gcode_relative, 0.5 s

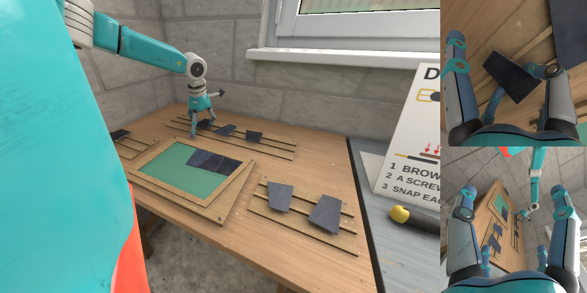R 336 -90 206, -35 93 -7, 89 36 27, 126, tips 0 -73 123, 72 0 123, 0 72 123, -72 0 123. L 423 590 18, 16 10 -98, 52 -85 0, 46, tips 0 29 123, 85 0 117, 0 -30 123, -85 0 118. Base. Head 54 34. Camera 129 72 313, 49 67 -57, 81 -59 0

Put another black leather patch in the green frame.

T2 G91 G1 X-61.9 Y-53.4 Z44.7 A10.4 B-9.1 C-4.1 S31.1
T2 M100 (index) -2.2 0.0 1.1
T2 M100 (ring) 1.2 0.0 1.6
